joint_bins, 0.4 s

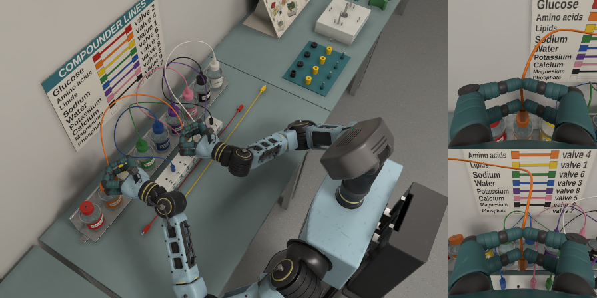R joints 46 16 -61 112 -29 -78 154, 590 -20 224, 100 0 -4, 0 -100 0, 0, tips 19 -6 108, 19 7 108, -19 8 108, -19 -8 109. L joints 39 36 -30 111 -2 -54 136, 667 221 274, 100 0 -4, 0 -100 -2, 0, tips 19 6 109, 19 -7 109, -19 -8 109, -19 9 109. Torso joints 661. Base. Camera 73 569 1281, 29 -48 -83, -85 -53 1

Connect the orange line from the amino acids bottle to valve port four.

92 111 143 96 89 165 138 0 128 128 128 128 128 128 128 128 128 128 128 128 133 111 122 82 111 161 135 0 128 128 128 128 128 128 128 128 128 128 128 128 128 128 128 128
